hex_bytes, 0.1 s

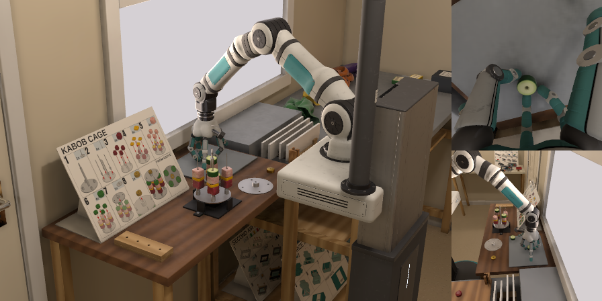R -70 1032 2270, 0 100 0, -94 0 33, 41, tips 0 -28 147, 112 -37 129, 17 23 147, -17 23 147, -112 -37 130. Base. Camera 1918, 0 41 91, 100 0 0

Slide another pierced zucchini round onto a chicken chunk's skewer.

8067FD800800800800C7D8008278008008008007E67DE80081B7E080080D80880E800800800
